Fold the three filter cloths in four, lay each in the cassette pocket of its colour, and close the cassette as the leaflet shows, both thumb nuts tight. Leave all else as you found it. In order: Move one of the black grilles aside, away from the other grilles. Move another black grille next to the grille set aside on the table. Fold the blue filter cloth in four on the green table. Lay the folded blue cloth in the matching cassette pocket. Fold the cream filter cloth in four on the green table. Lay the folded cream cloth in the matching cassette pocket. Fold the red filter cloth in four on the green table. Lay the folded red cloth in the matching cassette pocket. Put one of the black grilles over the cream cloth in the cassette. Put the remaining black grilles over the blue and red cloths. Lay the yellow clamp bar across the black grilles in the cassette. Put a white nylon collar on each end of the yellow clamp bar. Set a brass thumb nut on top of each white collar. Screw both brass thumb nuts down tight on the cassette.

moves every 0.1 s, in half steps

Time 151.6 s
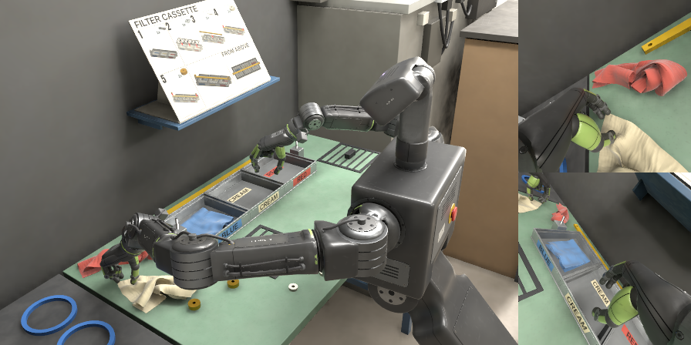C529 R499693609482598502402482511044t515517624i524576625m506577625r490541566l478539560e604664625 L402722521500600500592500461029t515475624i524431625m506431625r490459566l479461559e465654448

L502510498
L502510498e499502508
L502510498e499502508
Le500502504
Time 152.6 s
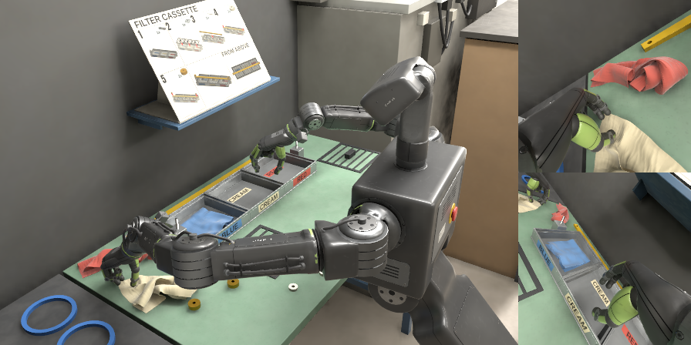C529 R499693609482598502402482511044t515517624i524576625m506577625r490541566l478539560e604664625 L402723521500600501592501461024t515472624i523433625m506434625r490459565l479461559e465655449

Lt502478493i499511497m500510496
L504504498t502483494i499510497m500509497r500500497
Lt499511503i501497501m500496502r500500502l500500502
R502496500 Lt498517506i501492503r500500503l500500503
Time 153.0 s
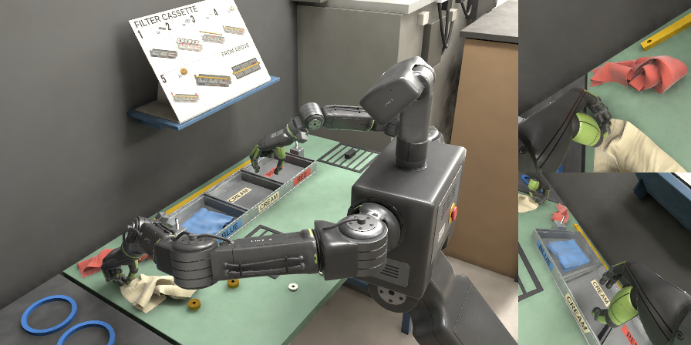C529 R499693609482598502402482511044t515517624i524576625m506577625r490541566l478539560e604664625 L402724521500600500592500461006t516461621i523441623m506440623r490460564l479461558e465655449

Lt499511504i501495502m500496502l500500502
Lt499505502i501497502m500498502l500500501
Lt501492498i500501500m500503499
Lt502482494i499506498m500508497r500500497l500500498
